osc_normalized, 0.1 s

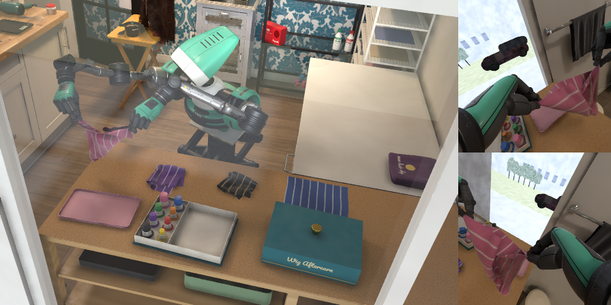R 744 -104 1091, 3 43 -90, 79 54 28, 0, tips 17 42 125, 24 49 125, 7 46 126, -10 43 56, -22 42 51. L 655 96 1089, 32 -29 -90, -94 -19 -27, 0, tips 14 -44 125, 23 -50 126, 4 -45 124, -10 -43 56, -22 -41 51. Base. Camera 1556 1143 1993, -67 -46 -59, -60 79 7

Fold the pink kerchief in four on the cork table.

[0.000, 0.000, 0.000, 0.000, 0.000, 0.000, 1.00, 0.000, 0.000, 0.000, 0.000, 0.000, 0.000, 0.000, 0.000, 0.000, 0.000, 0.000, 0.000, 0.000, 0.000, 0.000, 0.000, 0.000, 0.000, 0.000, 0.000, 0.000, 1.00, 0.000, 0.000, 0.000, 0.000, 0.000, 0.000, 0.000, 0.000, 0.000, 0.000, 0.000, 0.000, 0.000, 0.000, 0.000, 0.000, 0.000, 0.000]
